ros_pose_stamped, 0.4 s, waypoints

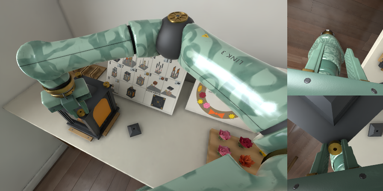R 437 97 209, 1 0 -100, 18 -98 0, 24. L 299 370 198, 0 -1 -100, 77 -63 0, 40. Base. Head -20 51. Camera 149 -26 579, 59 -22 -78, -35 -94 0
right_pose: {position: {x: 0.4370, y: 0.0973, z: 0.2086}, orientation: {x: -0.996, y: -0.088, z: -0.006, w: 0.002}}
right_gripper: {position: 0.0245}
left_pose: {position: {x: 0.2990, y: 0.3696, z: 0.1981}, orientation: {x: 0.904, y: 0.428, z: -0.002, w: 0.003}}
left_gripper: {position: 0.0402}
base: {forward: 0.0000, left: 0.0000, turn_left: 0.000}
head: {pan: -0.357, tilt: 0.890}

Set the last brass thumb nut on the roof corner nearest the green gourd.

right_pose: {position: {x: 0.4356, y: 0.0983, z: 0.2082}, orientation: {x: -0.933, y: 0.360, z: -0.001, w: 0.002}}
right_gripper: {position: 0.0122}
left_pose: {position: {x: 0.2988, y: 0.3695, z: 0.1983}, orientation: {x: 0.904, y: 0.428, z: -0.002, w: 0.003}}
base: {forward: -0.0001, left: -0.0002, turn_left: 0.000}
head: {pan: -0.356, tilt: 0.890}
